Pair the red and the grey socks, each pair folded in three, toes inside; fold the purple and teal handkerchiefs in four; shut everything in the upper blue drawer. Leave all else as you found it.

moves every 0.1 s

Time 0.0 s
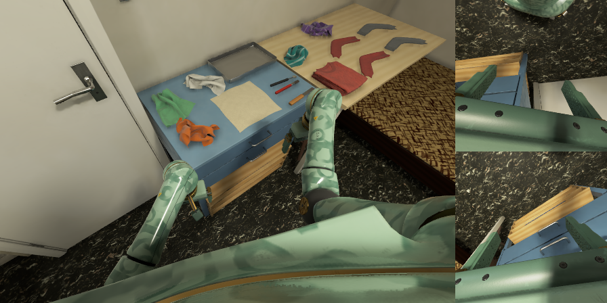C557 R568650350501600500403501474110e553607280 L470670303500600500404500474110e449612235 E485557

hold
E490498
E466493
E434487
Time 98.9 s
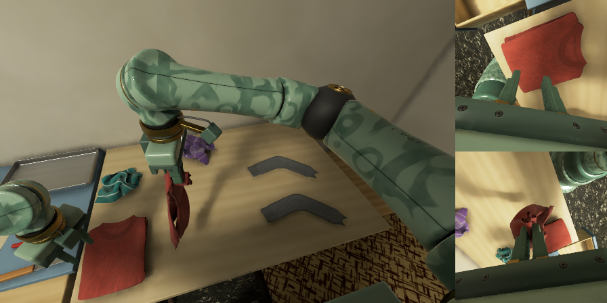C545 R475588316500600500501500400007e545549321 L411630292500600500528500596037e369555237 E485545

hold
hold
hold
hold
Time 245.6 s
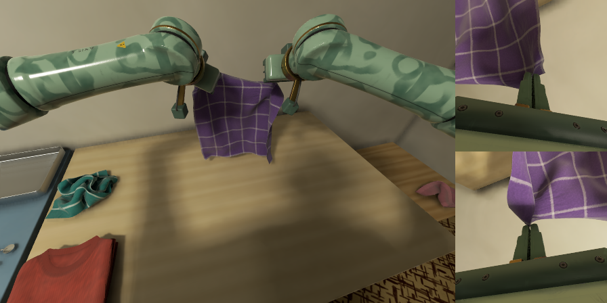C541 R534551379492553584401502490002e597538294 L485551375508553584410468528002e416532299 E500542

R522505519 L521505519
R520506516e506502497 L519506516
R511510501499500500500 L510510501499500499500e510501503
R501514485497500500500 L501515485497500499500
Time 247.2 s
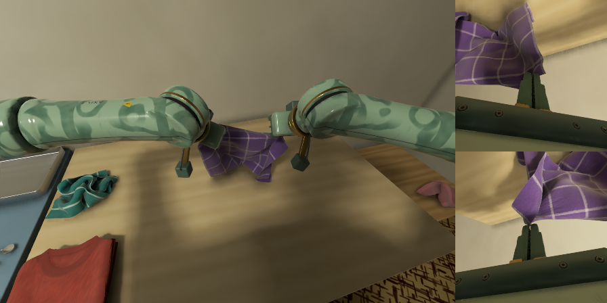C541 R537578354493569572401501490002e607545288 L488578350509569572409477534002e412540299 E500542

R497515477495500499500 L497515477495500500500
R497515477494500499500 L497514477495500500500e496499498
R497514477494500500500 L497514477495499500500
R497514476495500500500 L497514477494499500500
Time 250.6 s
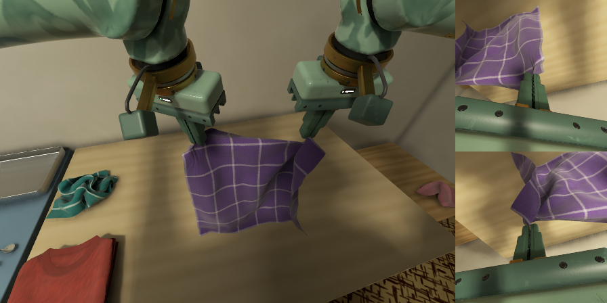C541 R537555321497596528401500489002e606516284 L489555317513595528409500541002e411512292 E500542

R497518515e499507504 L496518515e498519506
R495521518502501501500e495520510 L495521518502500500500e496521506
R493524522504500501500 L493524522504500500500e496522505
R493527525505500500500 L493527525505500501500e496524505
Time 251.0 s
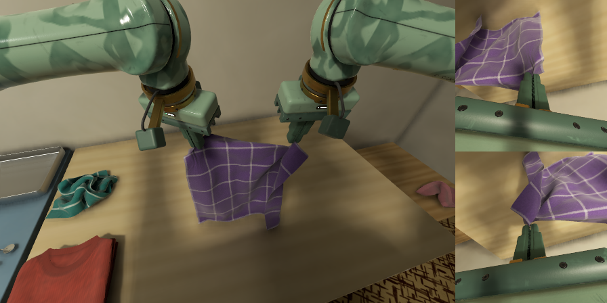C541 R535565330497595530401500489002e604524288 L486565326512594531409498541002e410521295 E500542

R494527525505500500500 L494527525505500500500e498526505
R494526524505500501500 L494526524505500500500e495526503
R493526524506500501500 L493526524505500500500e496525502
R493527525506500501500 L493526524506500500500e496525501
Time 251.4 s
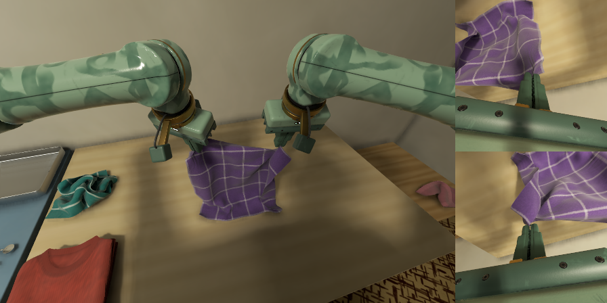C541 R532577341497593537401500489002e600534292 L484577338512592538409495540002e408532297 E500542

R494527525505500501500 L494526525506500500500e498525501
R493526525505500500500 L494526525505500500500
R494526524506500500500 L494526524505500500500
R493526523505500501500 L494525523504500500500
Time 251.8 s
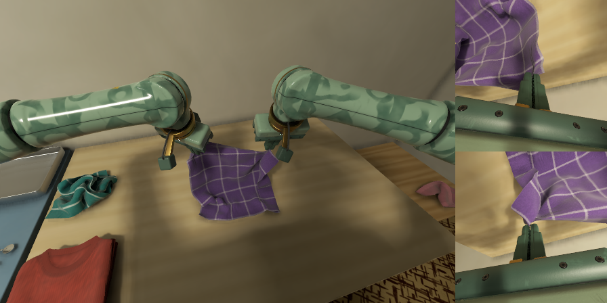C541 R530589352496590543401501490002e596544295 L481589348511589544409492540002e408543297 E500542

R494525523504500501500 L494524523503500500500
R494524523503499500500 L494523523503500500500
R494524523503499500500 L494524523503500500500
R494523523504500501500 L495524522503500500500
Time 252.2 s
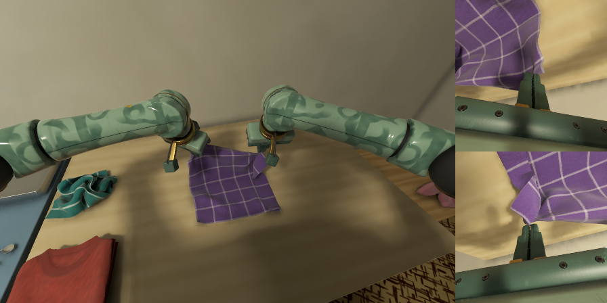C541 R527600363496589546401501489002e590552297 L478600359511588547409490540002e409551297 E500542

R494523523 L495523522503500500500
R494524522503500500500 L495523523504500500500
R494524522504500500500 L494524523
R494523523 L494524522503500499500
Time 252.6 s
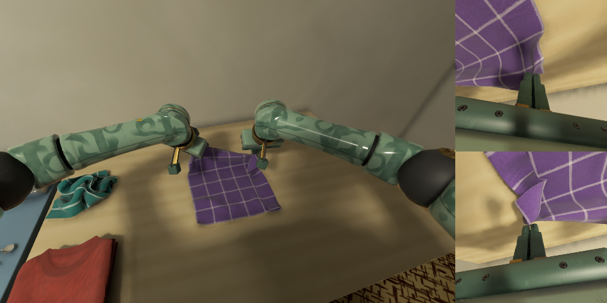C541 R524611373496587549401501490002e583559298 L476611369511586550409489539002e413558297 E500542

R494522522503500501500 L495522522503500500500
R495517519 L496517519
R496512516 L497511515
R496508515 L497508514501500499500
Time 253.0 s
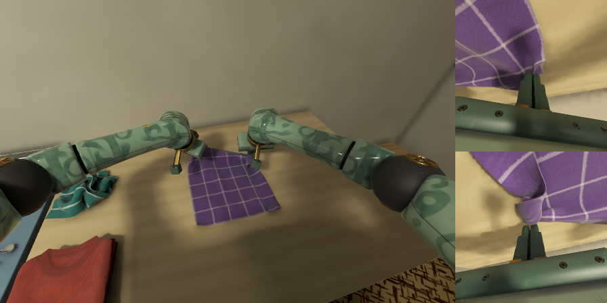C541 R522618381495586551401501490002e574563299 L474618377510585551409488539002e417562297 E500542

R495508514 L496509514
R496509514 L496509515
R497508514 L497508513
R498504508 L498504508
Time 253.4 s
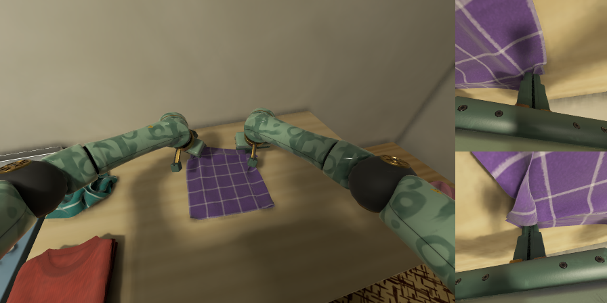C541 R521623387495586551401501490002e564564300 L472623383511585551409488539002e422564298 E500542

R499500502501500500500
hold
R500499500
hold
hold
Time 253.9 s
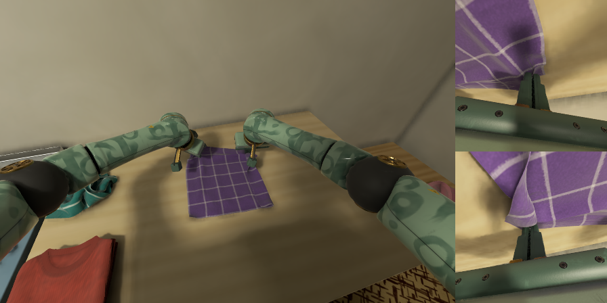C541 R521623387495586551401501489002e563564300 L472623383511585552409488539002e423565298 E500542

R500501500
R500503500
R500503500
R501503500500500500506
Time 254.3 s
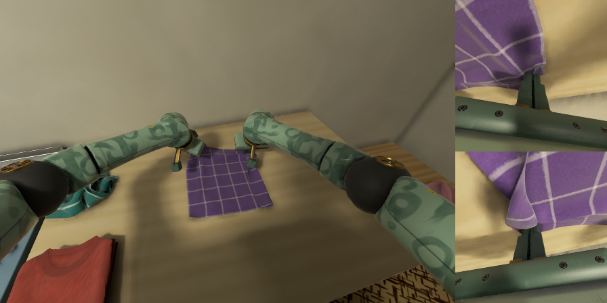C541 R521624388495586551401501489002e563565300 L472623383511585552409488539002e423565298 E500542

hold
R503502499500500500507
R503502499
R504502500500500500505
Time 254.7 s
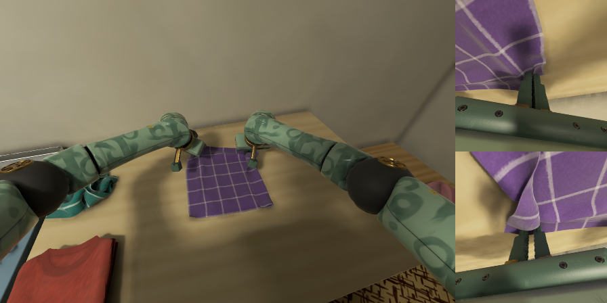C541 R522624388495586552401500489015e564565300 L472623383511585552409488539002e423565298 E500542

R504502500
R504502500500500500505
R504502500
R503502500500500499504
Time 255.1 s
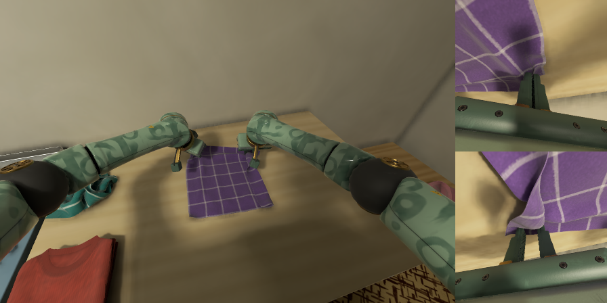C541 R523624388495585552401500489024e565565300 L472623383511585552409488539002e423565298 E500542

R504502500
R504502500499500500505
R504502500
R503502499
